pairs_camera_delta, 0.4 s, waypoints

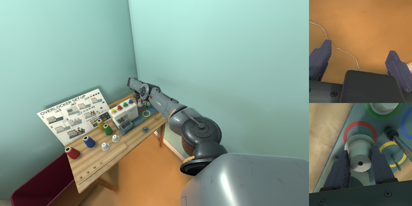R -145 -8 1011, 0 72 69, 99 8 -9, 36. L -302 609 510, 0 72 69, 7 -69 72, 94. Base. Head -86 44. Camera 802, 0 -72 -69

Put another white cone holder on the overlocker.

R: position x=+0 y=+6 z=+6 grip=-36 | L: position x=+0 y=+0 z=+0 | base forward=+0 left=+0 turn_left=+0.0
